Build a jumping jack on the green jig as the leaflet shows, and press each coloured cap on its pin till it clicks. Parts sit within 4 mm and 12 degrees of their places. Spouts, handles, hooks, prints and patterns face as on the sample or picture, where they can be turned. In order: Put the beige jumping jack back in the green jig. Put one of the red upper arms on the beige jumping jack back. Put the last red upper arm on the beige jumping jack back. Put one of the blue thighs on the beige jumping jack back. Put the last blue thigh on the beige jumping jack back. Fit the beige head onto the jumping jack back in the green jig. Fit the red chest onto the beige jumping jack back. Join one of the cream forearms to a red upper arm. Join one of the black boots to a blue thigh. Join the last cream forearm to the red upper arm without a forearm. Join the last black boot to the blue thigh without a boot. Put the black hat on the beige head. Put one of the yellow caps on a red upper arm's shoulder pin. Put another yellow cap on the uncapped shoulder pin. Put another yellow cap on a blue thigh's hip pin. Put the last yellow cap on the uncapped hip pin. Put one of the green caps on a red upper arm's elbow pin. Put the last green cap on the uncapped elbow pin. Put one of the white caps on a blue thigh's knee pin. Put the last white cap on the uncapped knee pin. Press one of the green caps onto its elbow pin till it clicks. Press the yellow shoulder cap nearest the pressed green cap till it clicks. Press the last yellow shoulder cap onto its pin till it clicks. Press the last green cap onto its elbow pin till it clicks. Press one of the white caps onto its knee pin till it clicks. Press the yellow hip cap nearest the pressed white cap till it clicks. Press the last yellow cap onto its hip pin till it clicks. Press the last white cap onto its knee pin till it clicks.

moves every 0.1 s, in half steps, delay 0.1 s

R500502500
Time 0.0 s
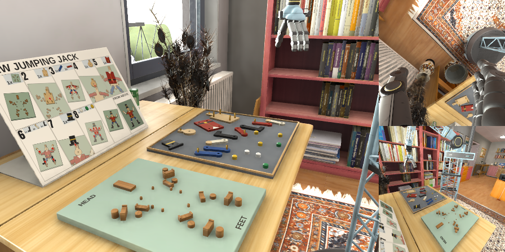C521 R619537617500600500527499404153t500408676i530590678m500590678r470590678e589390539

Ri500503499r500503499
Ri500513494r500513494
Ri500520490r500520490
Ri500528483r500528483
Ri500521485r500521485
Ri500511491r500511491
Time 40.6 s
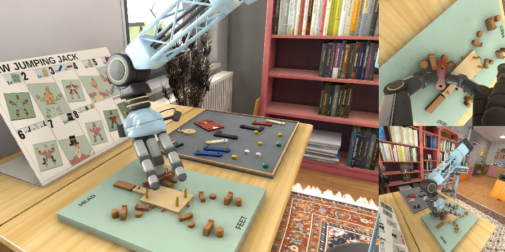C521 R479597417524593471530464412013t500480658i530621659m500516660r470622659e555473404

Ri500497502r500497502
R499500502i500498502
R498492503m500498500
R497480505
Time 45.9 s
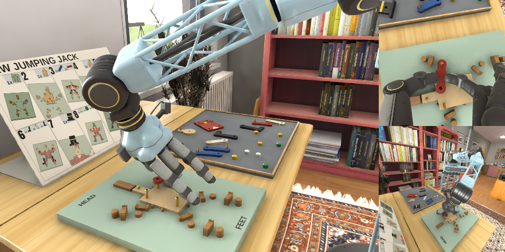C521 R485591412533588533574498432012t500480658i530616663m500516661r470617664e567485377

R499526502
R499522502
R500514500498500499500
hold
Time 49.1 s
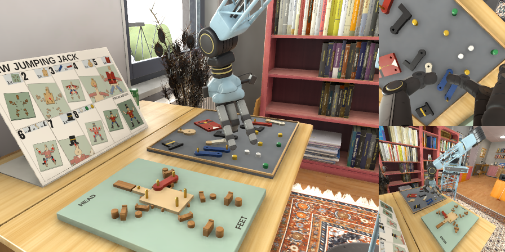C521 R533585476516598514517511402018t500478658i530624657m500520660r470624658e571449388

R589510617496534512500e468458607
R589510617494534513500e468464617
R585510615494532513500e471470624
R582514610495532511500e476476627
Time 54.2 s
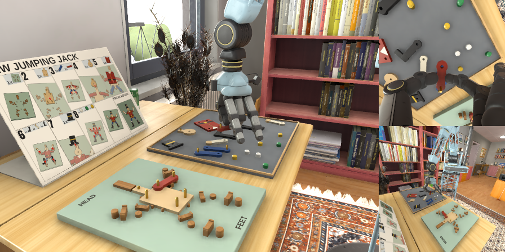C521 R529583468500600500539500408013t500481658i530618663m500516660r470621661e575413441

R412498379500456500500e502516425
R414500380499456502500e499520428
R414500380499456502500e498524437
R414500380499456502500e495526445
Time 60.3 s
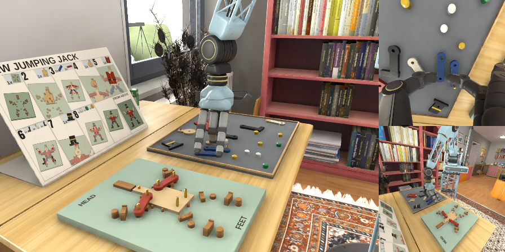C521 R520595469499600495475495403019t500478658i530619662m500520660r470625657e566425441

Ri500505496e508490496
Ri500503497
hold
hold
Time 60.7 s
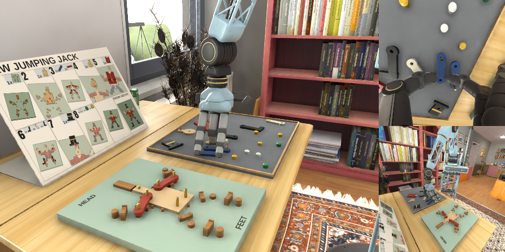C521 R520595469499600495475495403019t500478658i530623658m500520660r470625657e565426442

R500514500
R502528501
R502534501
R500528500
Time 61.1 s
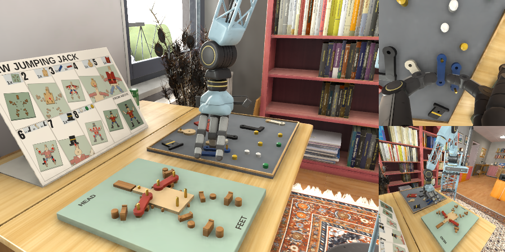C521 R520599470499600495475495403019t500478658i530624657m500520660r470625657e564428442

R501516498
hold
hold
hold
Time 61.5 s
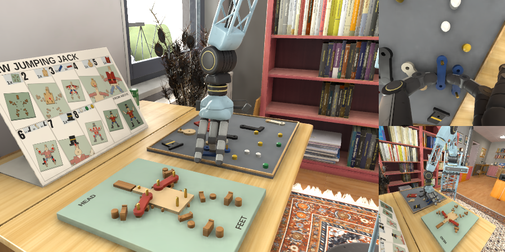C521 R520601469499600495475495403019t500478658i530624657m500520660r470625657e563430444

hold
Rt500504500m500497500
Rt500505500m500495500
hold
Rt500504500m500495500
Rt500500499i500499501m500498499r500498501
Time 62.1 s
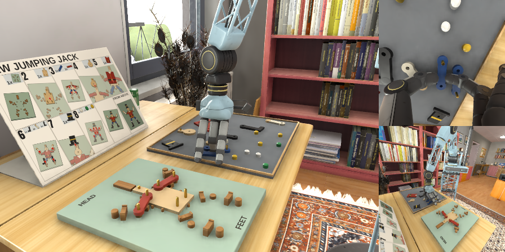C521 R520601469499600495475495403013t500481658i530624657m500517660r470625657e563430444

Ri500497503r500497503
R500498500i500495504r500495504
R500488500r500495504
R500466500
R500444500i500498501m500499499
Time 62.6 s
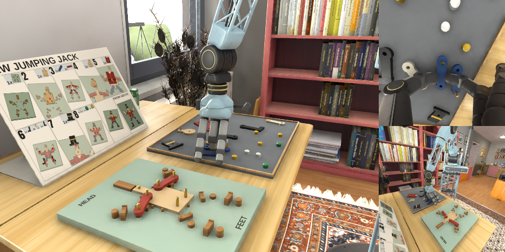C521 R520600469499600495475495403013t500480658i530620661m500516660r470620661e563429443

R496432482500506500500
R486434451501514498500e543452425
R476450417501522498500t500501500i500500501r500499501e539468397
R468470389501528498500e533486388
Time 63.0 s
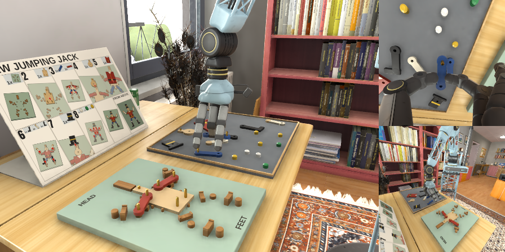C521 R519587466498600495471494405013t500480658i530617662m500516660r470618662e570421437

R467486378500534500500e530500386
R463496373500536500500i500501499
R462500367500536500500i500502498
R461502365500536500500
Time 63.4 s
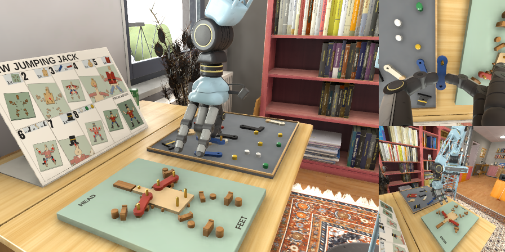C521 R512583442498600496450495414013t500480658i530618663m500516660r470617663e574422414

R463502366500536500500e534526394
R465504367500536500500e537530396
R464504368499534502500e536534405
R466506375499534502500
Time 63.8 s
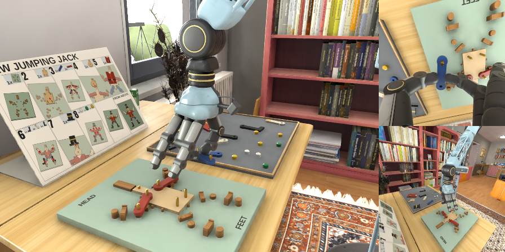C521 R504582415497600497429496429013t500480658i530617664m500516660r470617663e579429393

R466510385499532502500
R471518393499530502500
R477528415499522502500
R486536448499514502500
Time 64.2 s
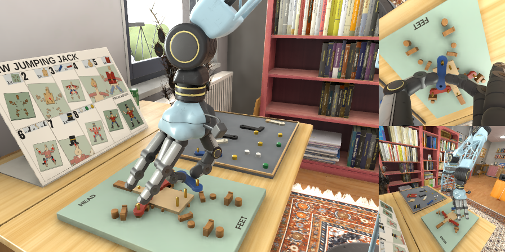C521 R497584391496600498415495448013t500480658i530616664m500516660r470617663e584439377

R492532477499508502500e502520484
hold
R500506500
hold
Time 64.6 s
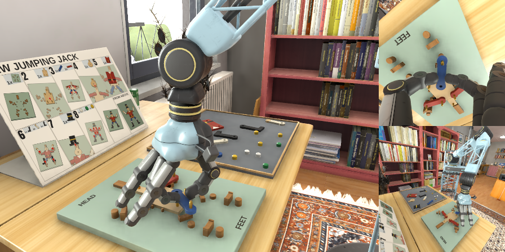C521 R495590383496600498411495454013t500480658i530616664m500516660r470617663e584445372

hold
hold
R500506500
R500512500503500500500
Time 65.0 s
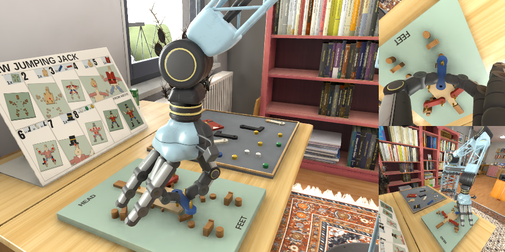C521 R495590383495600498411495454013t500480658i530616664m500516660r470617663e584445373

R499514502
R500512500
hold
hold
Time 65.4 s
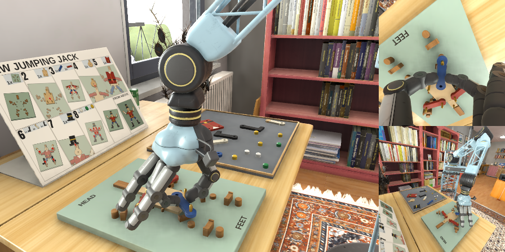C521 R495592383495600499411495454013t500480658i530616664m500516660r470617663e584447372

hold
R500514500500500497500
R500524500501500496500
R499528502
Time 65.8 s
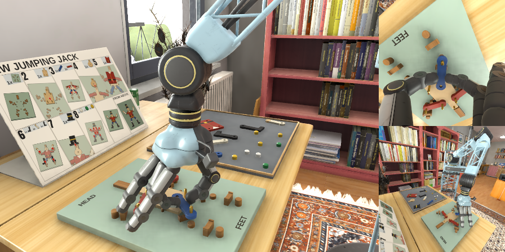C521 R495593383497600499411496454013t500480658i530616664m500516660r470617663e583448372

R500522500501500498500
R500512500
hold
hold
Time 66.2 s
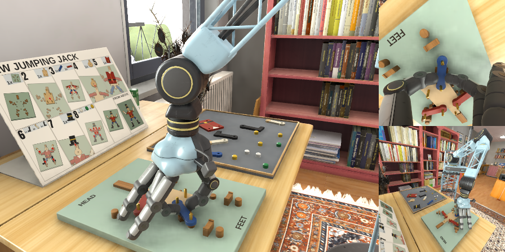C521 R495597383498600499411498454013t500480658i530616664m500516660r470617663e581451372

hold
R500504500i500502498m500499500
Rt500499500i500501500m500499500
Rm500501500
Ri500501499
Rt500498500i500500501m500502500
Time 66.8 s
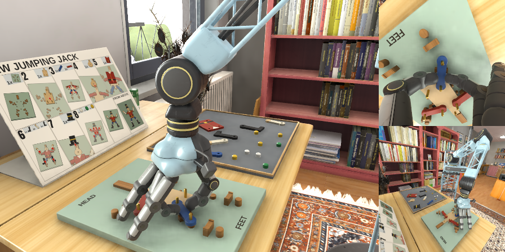C521 R495597383498600499411498454013t500480658i530616665m500516660r470617663e581451372

Rt500498500i500501500m500502500
Rt500498500i500501499m500503500r500501499
R502498501i500505496r500504497
R502476504500498500500i500506495r500506496
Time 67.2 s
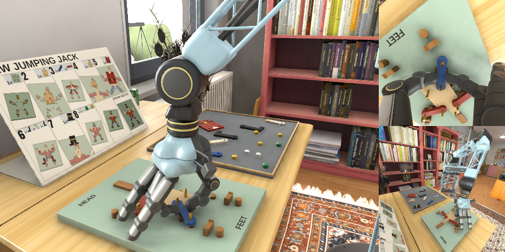C521 R495597383498600499411498454017t500478658i530616664m500518660r470617663e581451372

R504452515500494500500i500506495r500505496e521454505
R513440551500484500500r500503497
R522448589500472500500i500503497
R527466620498462499500r500504497
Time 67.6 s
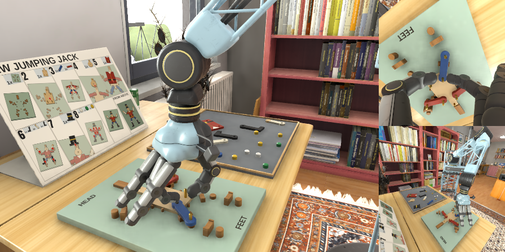C521 R497589387497600499414498449019t500478658i530623659m500520660r470622659e583444374

R530482634498458499500r500503497e479430588
R533494639498456499500i500503497r500503497e477440594
R535500640500454500500
R534502645500454500500i500504496
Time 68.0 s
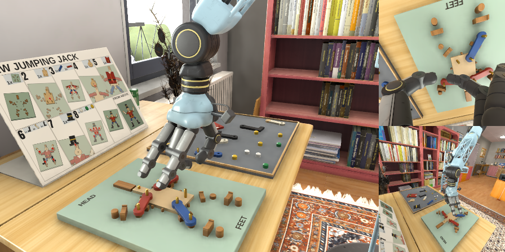C521 R503584413498600497432497427019t500478658i530622660m500520660r470624658e579431391

R533504644500454500500
R531508635500456500500e479466608
R530514627500458500500e482478600
R527528610498464499500e480490594
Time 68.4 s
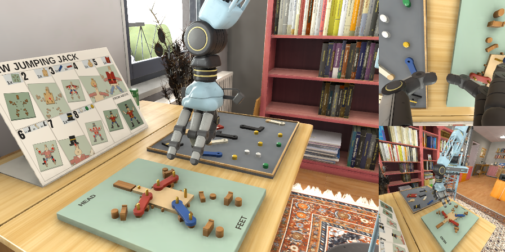C521 R510584441498600496459496409019t500478658i530622660m500520660r470624657e573423415

R522542594498470499500e478502585
R514552559500480500500e478514558
R507550527e484518530
R504534505e493510507
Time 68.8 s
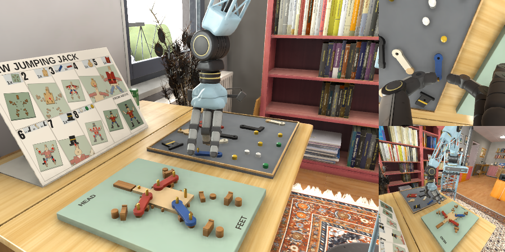C521 R514591461499600495480495402019t500478658i530622660m500520660r470624657e567425433

R500514500
hold
hold
R501516498
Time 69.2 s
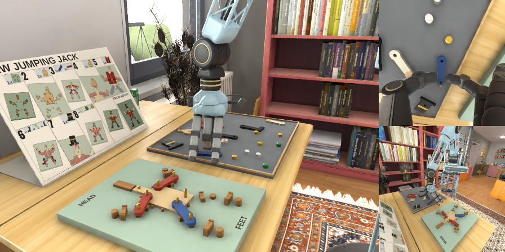C521 R515595461499600495481495402019t500478658i530622660m500520660r470624657e565428435

R500528500
R500534500500498500500
R497528500
R500516500
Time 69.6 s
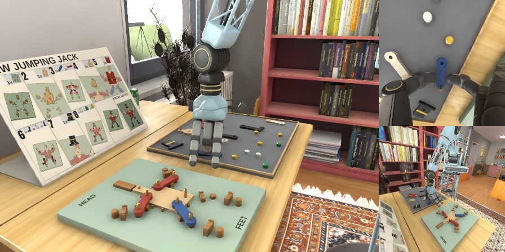C521 R515599461500600495481495402019t500478658i530622660m500520660r470624657e563431436

hold
hold
R500502500
Rt500502500i500503497m500498500
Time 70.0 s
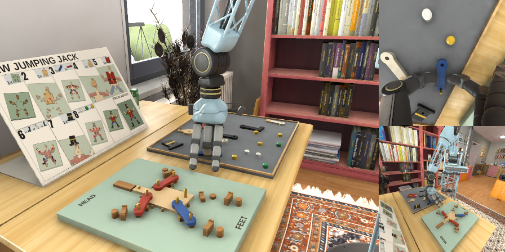C521 R515601461499600495481495402019t500478658i530622660m500520660r470624657e562432437

Rt500505500m500495500
hold
Rt500504500m500495500
Rt500499500m500499500
Rt500499499i500502498m500498499r500498502
R500502500i500501499r500496504
R500492500t500501499i500501499m500498499r500495504
